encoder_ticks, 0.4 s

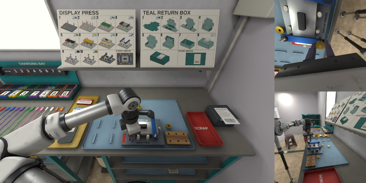R joints -76 94 78 140 79 95 4, 542 27 82, 0 0 -100, -93 -36 0, 29. Torso joints 639. Base. Head 0 38. Camera 257 -1 563, 79 0 -62, 0 -100 0
1185,3112,2939,3646,2944,3124,2089,29,639,0,0,2048,2048,2481

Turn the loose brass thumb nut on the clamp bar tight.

1190,3095,2935,3643,2952,3145,2690,18,641,0,0,2048,2049,2481
